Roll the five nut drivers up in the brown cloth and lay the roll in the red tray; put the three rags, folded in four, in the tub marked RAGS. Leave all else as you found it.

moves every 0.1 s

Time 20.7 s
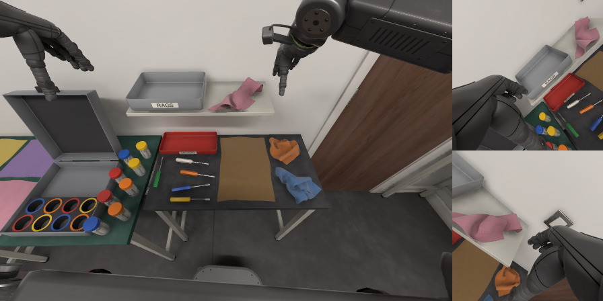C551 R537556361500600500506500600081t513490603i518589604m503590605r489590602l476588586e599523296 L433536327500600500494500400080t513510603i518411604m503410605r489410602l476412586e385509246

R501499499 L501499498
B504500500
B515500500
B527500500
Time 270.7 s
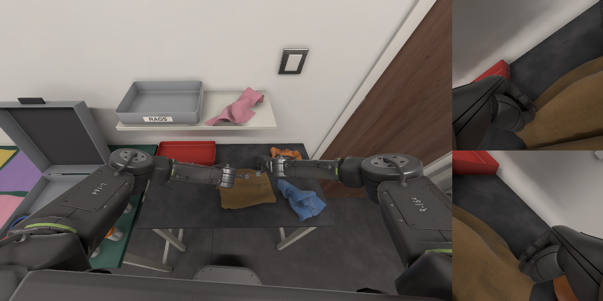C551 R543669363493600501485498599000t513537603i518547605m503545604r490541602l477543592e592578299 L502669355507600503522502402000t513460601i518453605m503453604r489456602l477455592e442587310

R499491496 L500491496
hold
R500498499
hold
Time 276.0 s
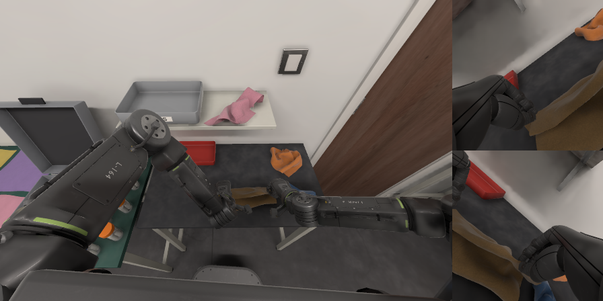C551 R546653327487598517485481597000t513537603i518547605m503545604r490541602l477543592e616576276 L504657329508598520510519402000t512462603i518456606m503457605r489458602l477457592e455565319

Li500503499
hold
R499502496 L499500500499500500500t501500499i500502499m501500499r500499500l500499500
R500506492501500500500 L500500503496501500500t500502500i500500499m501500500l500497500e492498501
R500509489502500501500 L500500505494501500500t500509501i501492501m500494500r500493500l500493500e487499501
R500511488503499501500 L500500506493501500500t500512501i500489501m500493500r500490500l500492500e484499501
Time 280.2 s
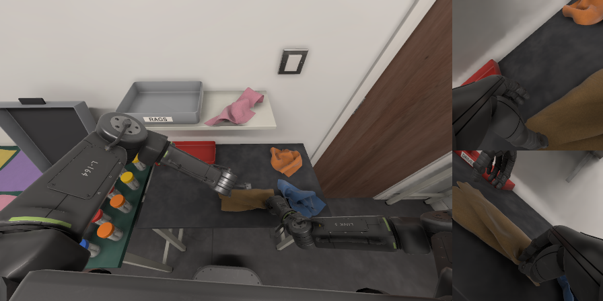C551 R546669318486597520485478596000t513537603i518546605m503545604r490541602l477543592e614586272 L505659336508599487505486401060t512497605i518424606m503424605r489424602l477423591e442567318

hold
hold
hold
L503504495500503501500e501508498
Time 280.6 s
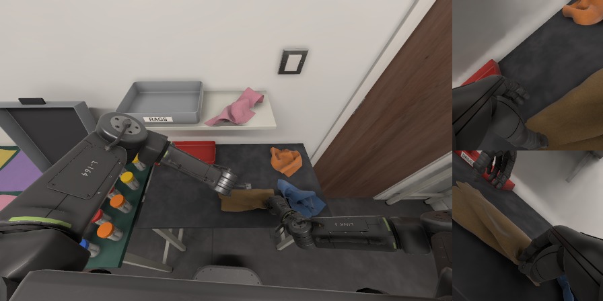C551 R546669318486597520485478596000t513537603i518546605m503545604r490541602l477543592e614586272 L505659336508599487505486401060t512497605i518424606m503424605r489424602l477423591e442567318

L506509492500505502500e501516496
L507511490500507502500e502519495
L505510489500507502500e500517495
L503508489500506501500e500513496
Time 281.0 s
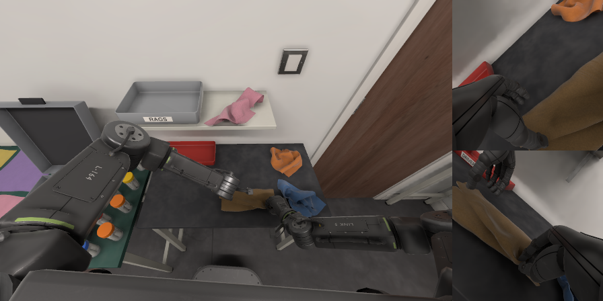C551 R546669318486597520485478596000t513537603i518546605m503545604r490541602l477543592e614586272 L507663333504599486498486401060t512497605i518424606m503424605r489424602l477423591e443573317

L501507488500504501500e498512496
L500505488
L499503487
L499501487
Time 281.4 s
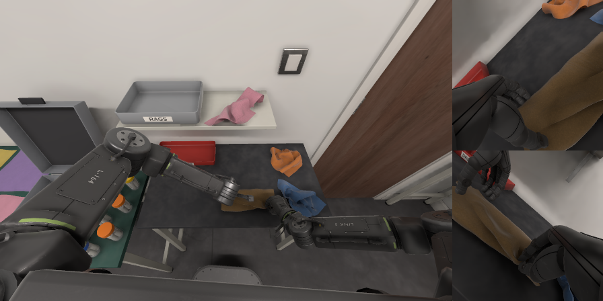C551 R546669318486597520485478596000t513537603i518546605m503545604r490541602l477543592e614586272 L508665329503599486495486401060t512497605i518424606m503424605r489424602l477423591e442576316

L498500487
L498499487
L498499487
L499499487
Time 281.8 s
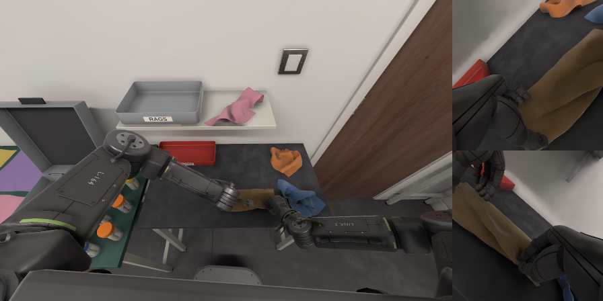C551 R546669318486597520485478596000t513537603i518546605m503545604r490541602l477543592e614586272 L508665325503599486495486401060t512497605i518424606m503424605r489424602l477423591e441577315

L499500487
L498500488
L498500487
L498499487e502500500
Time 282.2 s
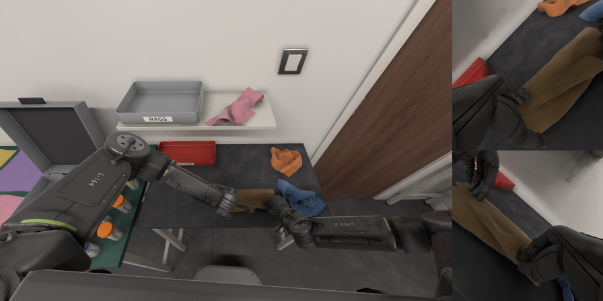C551 R546669318486597520485478596000t513537603i518546605m503545604r490541602l477543592e614586272 L507665321503599486495486401060t512497605i518424606m503424605r489424602l477423591e441579315

L499499487
L499500487
L499500487
L498500487
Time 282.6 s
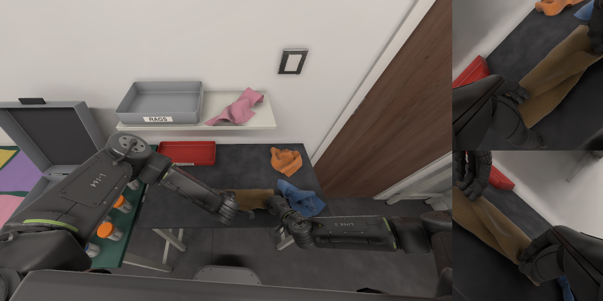C551 R546669318486597520485478596000t513537603i518546605m503545604r490541602l477543592e614586272 L507665316503599486495486401060t512497605i518424606m503424605r489424602l477423591e442579315

L498500487
L498501487
L499501488
L499500491
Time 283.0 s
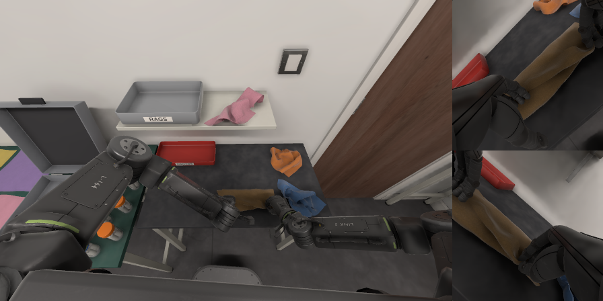C551 R546669318486597520485478596000t513537603i518546605m503545604r490541602l477543592e614586272 L507665312503599486495486401060t512497605i518424606m503424605r489424602l477423591e442581314

hold
hold
hold
hold
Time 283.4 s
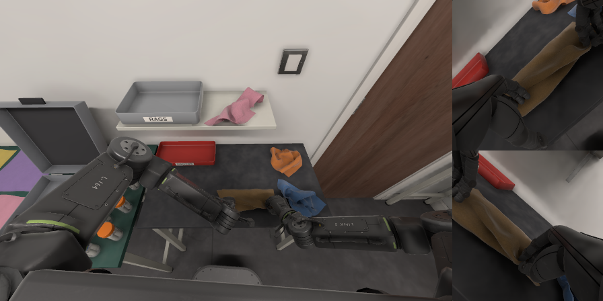C551 R546669318486597520485478596000t513537603i518546605m503545604r490541602l477543592e614586272 L507665311503599486495486401060t512497605i518424606m503424605r489424602l477423591e441581314

hold
hold
hold
hold
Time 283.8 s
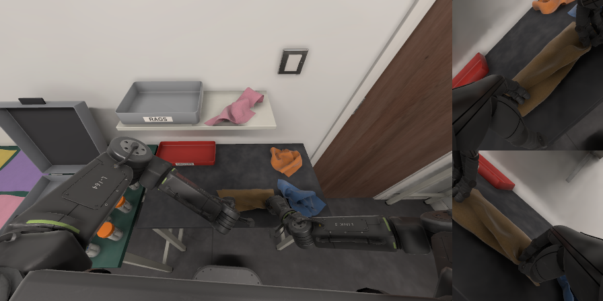C551 R546669318486597520485478596000t513537603i518546605m503545604r490541602l477543592e614586272 L507665311503599486495486401060t512497605i518424606m503424605r489424602l477423591e441581314

hold
hold
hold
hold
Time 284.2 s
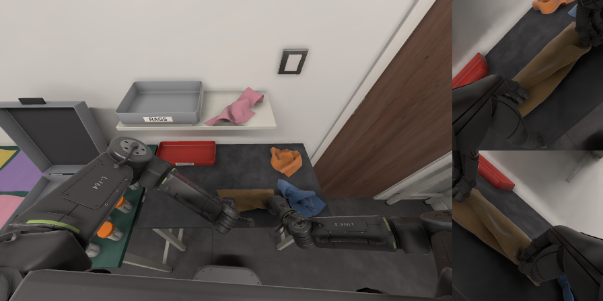C551 R546669318486597520485478596000t513537603i518546605m503545604r490541602l477543592e614586272 L507665311503599486495486401060t512497605i518424606m503424605r489424602l477423591e441581314

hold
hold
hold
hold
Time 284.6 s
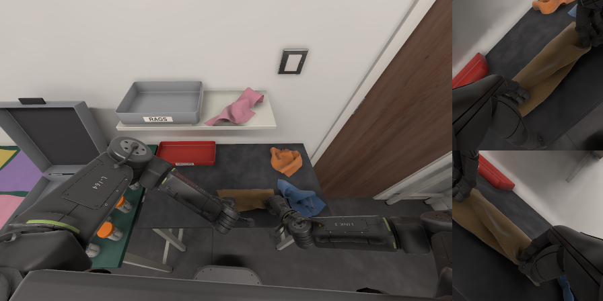C551 R546669318486597520485478596000t513537603i518546605m503545604r490541602l477543592e614586272 L507665311503599486495486401060t512497605i518424606m503424605r489424602l477423591e441581314

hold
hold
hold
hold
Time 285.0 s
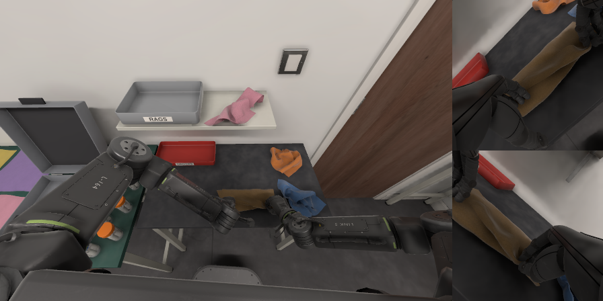C551 R546669318486597520485478596000t513537603i518546605m503545604r490541602l477543592e614586272 L507665311503599486495486401060t512497605i518424606m503424605r489424602l477423591e441581314

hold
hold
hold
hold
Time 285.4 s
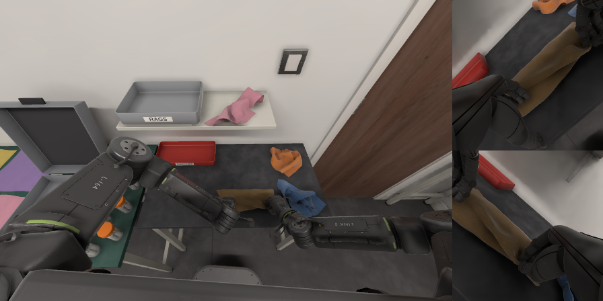C551 R546669318486597520485478596000t513537603i518546605m503545604r490541602l477543592e614586272 L507665311503599486495486401060t512497605i518424606m503424605r489424602l477423591e441581314

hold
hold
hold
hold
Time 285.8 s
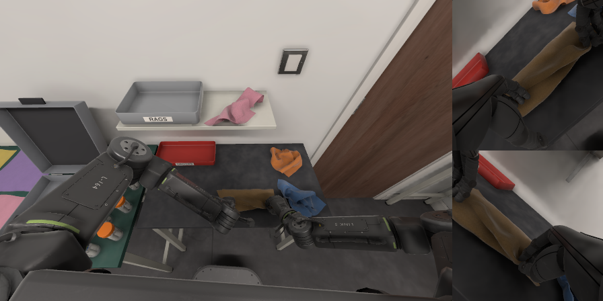C551 R546669318486597520485478596000t513537603i518546605m503545604r490541602l477543592e614586272 L507665311503599486495486401060t512497605i518424606m503424605r489424602l477423591e441581314

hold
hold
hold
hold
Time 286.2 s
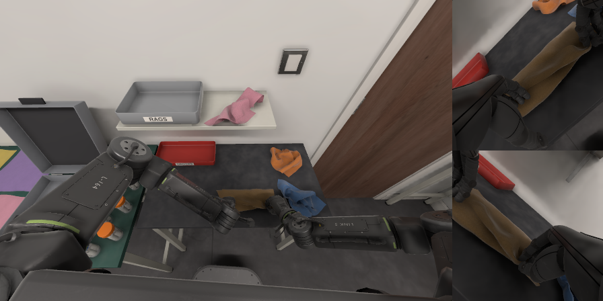C551 R546669318486597520485478596000t513537603i518546605m503545604r490541602l477543592e614586272 L507665311503599486495486401060t512497605i518424606m503424605r489424602l477423591e441581314

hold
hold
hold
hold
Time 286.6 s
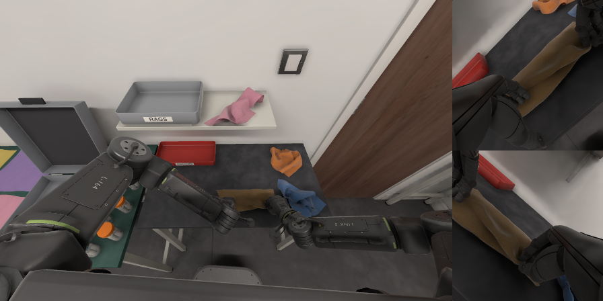C551 R546669318486597520485478596000t513537603i518546605m503545604r490541602l477543592e614586272 L507665311503599486495486401060t512497605i518424606m503424605r489424602l477423591e441581314

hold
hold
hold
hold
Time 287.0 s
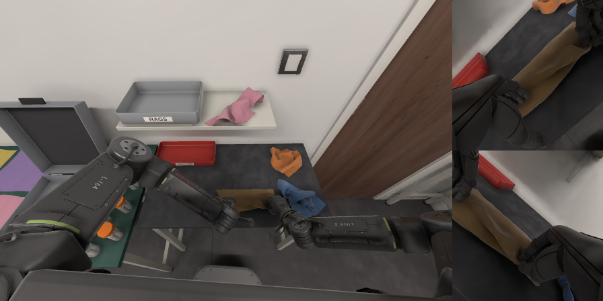C551 R546669318486597520485478596000t513537603i518546605m503545604r490541602l477543592e614586272 L507665311503599486495486401060t512497605i518424606m503424605r489424602l477423591e441581314

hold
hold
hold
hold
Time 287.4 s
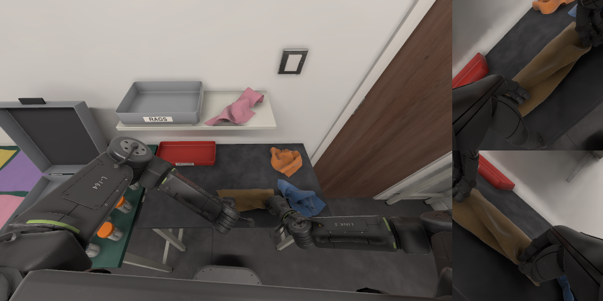C551 R546669318486597520485478596000t513537603i518546605m503545604r490541602l477543592e614586272 L507665311503599486495486401060t512497605i518424606m503424605r489424602l477423591e441581314

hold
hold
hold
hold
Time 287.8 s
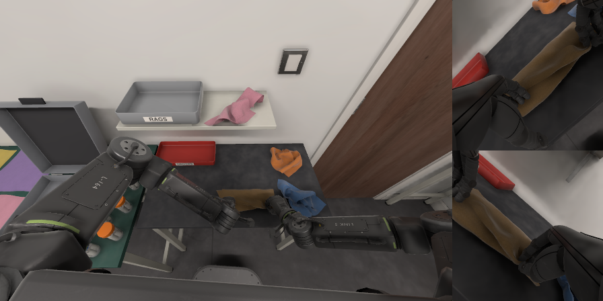C551 R546669318486597520485478596000t513537603i518546605m503545604r490541602l477543592e614586272 L507665311503599486495486401060t512497605i518424606m503424605r489424602l477423591e441581314

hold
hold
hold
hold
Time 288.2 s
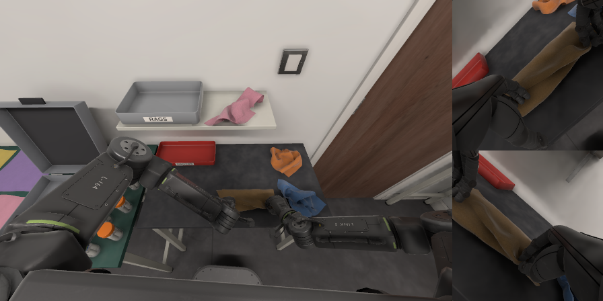C551 R546669318486597520485478596000t513537603i518546605m503545604r490541602l477543592e614586272 L507665311503599486495486401060t512497605i518424606m503424605r489424602l477423591e441581314

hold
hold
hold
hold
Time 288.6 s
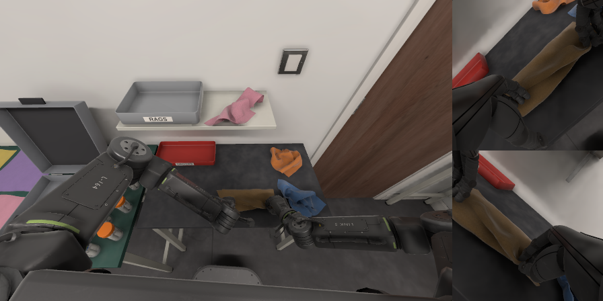C551 R546669318486597520485478596000t513537603i518546605m503545604r490541602l477543592e614586272 L507665311503599486495486401060t512497605i518424606m503424605r489424602l477423591e441581314

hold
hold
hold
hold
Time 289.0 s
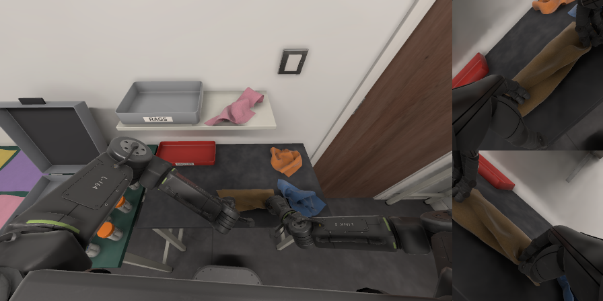C551 R546669318486597520485478596000t513537603i518546605m503545604r490541602l477543592e614586272 L507665311503599486495486401060t512497605i518424606m503424605r489424602l477423591e441581314

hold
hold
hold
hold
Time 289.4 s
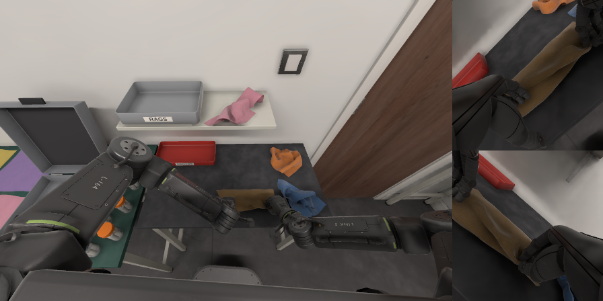C551 R546669318486597520485478596000t513537603i518546605m503545604r490541602l477543592e614586272 L507665311503599486495486401060t512497605i518424606m503424605r489424602l477423591e441581314

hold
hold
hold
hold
R499499498t501510496i499491497 L499496499
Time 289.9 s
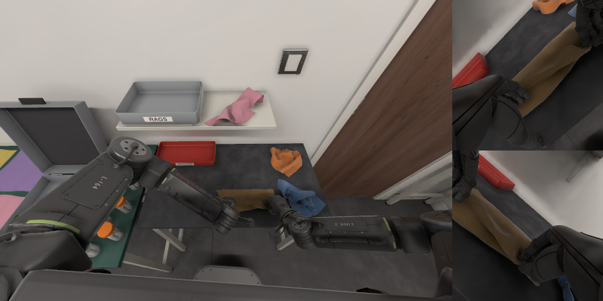C551 R546669318486597520485478596000t513537603i518546605m503545604r490541602l477543592e614586272 L507665311503599486495486401060t512497605i518424606m503424605r489424602l477423591e441581314

R499499497t500503498i499496498m500501500r500504500l499504500 L499493499
Rt499495501i499501500m500504501r500507500l499507500 L500491499
R499500497t499492502i499503500m500505501r500507500l500508500 L500491499e501493503
R499499497t500489502i499505500m500506501r500508500 L499492499
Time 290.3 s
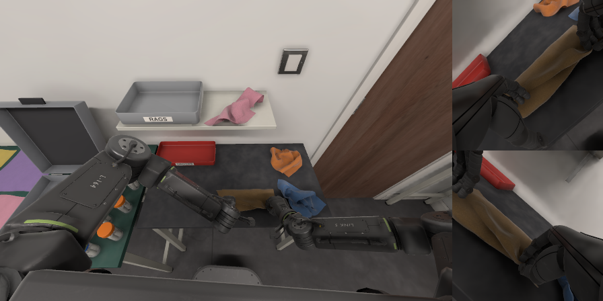C551 R546669317486597520485478596002t512534603i518547605m503548605r490547602l477549592e614586272 L507663311503599486495486401060t512497605i518424606m503424605r489424602l477423591e441580314

R499499497t500493501i500504500m500503500r500504500l500505500 L499493499
R500499497t500495500i500505500m500504500r500505500l500505500 L499494499500502500500
R500499497t500498500i500502500m500502500 L500494500500503500500
R500498497t500497500i500504500m500504500r500504500l500505500 L501494503500506500500
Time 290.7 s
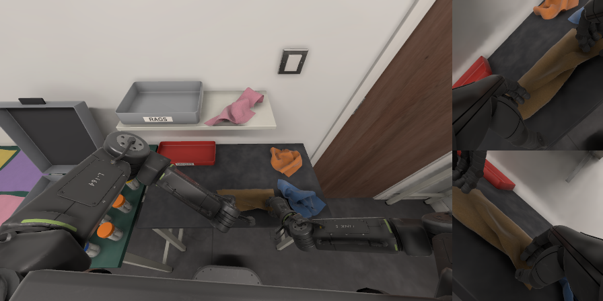C551 R546669317486597520485478596014t512526604i517552605m503552605r490552602l477554592e614586271 L507661311503599486493486401060t512497605i518424606m503424605r489424602l477423591e441578315

Rl500503500 L502495506500508500500
R500496499t500496500i500504500m500504500r500504500l500504500 L504496509500509500500
R500494499i500502500l500502500 L505496511500509500500
R501490499t500496500i500503500m500503500r500503500l500503500 L506496512500509500500
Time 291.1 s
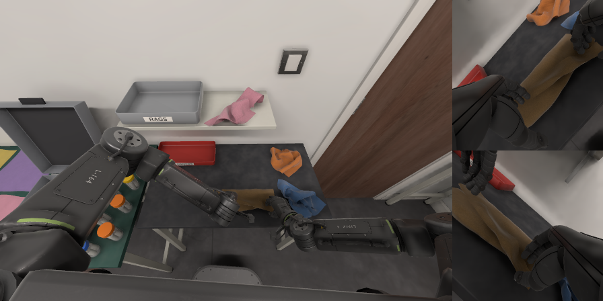C551 R546667316486597520485478596022t512522604i517557605m503557605r490557602l477559592e615585271 L508659314501599486483486403060t512497605i518424606m503424605r489424602l477423591e441575316

R502487499r500502500 L507496513500510499500e503489504
R502486499t500497500i500503500m500503500r500503500l500503500 L508497512500510499500e504489504
R503486500 L508498511501510499500e505489504
R504486500499497500500t500497500i500503500m500504500r500503500l500504500 L509499510500511500500e505492503
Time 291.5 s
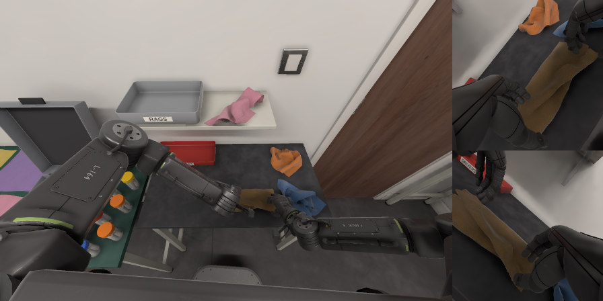C551 R547663316486597520485478596028t512519604i518560605m503560605r490560602l477562592e617582270 L511658318499599486471486405060t512497605i518424606m503424605r489424602l477423591e442571317

R506488501498493499500 L510500509500512500500e502498501
R509489501497490499500t500496500i500504500m500504500r500504500l500504500 L513500508500513500500e500504499
R512490502496488499500i500502500m500502500r500502500l500502500 L515500507500514500500e500509497
R516490503496487498500t500495500i500504500m500504500r500504500l500504500 L516500507501514500500e502511497
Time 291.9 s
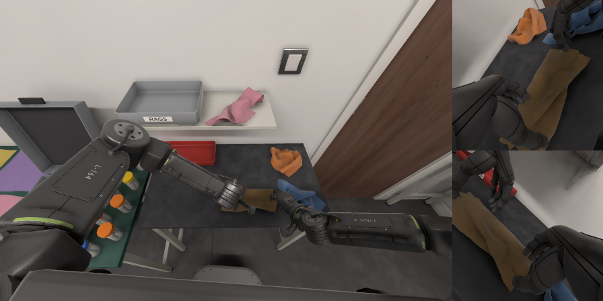C551 R550659317486598515474481595035t512516604i518563605m503564605r490564602l477566592e621576268 L516658322497599486456486411060t512497605i518424606m503424605r489424602l477423591e443572317

R519490504496486498500t500497500i500502500m500502500r500502500l500502500 L518501506501513499500e505511497
R522491504495486498500t501495500i500505500m500504500r500505500l500504500 L520502505500513499500e505513496
R524491505495487498500t501498500i500502500m500502500r500502500l500502500 L522502505500513499500e509512496
R526491506495487499500t500495500i500505500m500505500r500505500l500504500 L523503505500514499500e514508498
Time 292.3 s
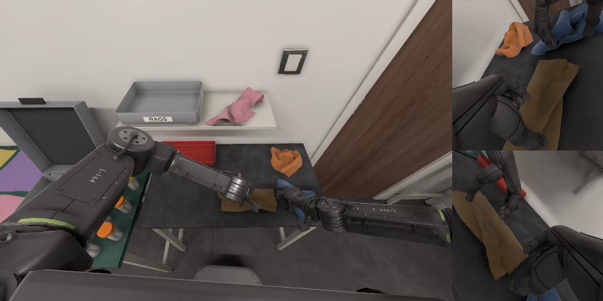C551 R557656318486599508460487590042t512512604i518567605m503567605r489567602l476569592e624567266 L522659324495599486443486419060t512497605i518424606m503424605r489424602l477423591e445576316

R526492506496488499500 L522503505501513499500
R519494504497491499500t500497500 L515501503501509499500
L507500500
L501499499500501500500
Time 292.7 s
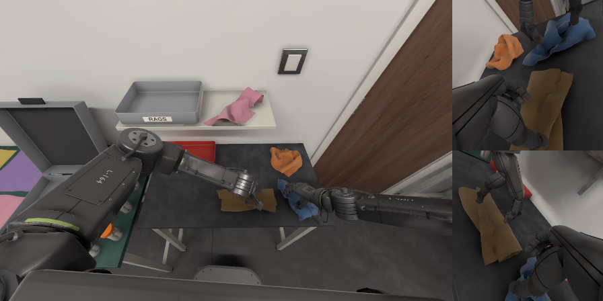C551 R565654320486599502447491585050t513508604i518570605m503571605r489571602l476572592e625561266 L529660326493599488432486428060t512497605i518424606m503424605r489424602l477423591e449576316

hold
hold
hold
L502505498
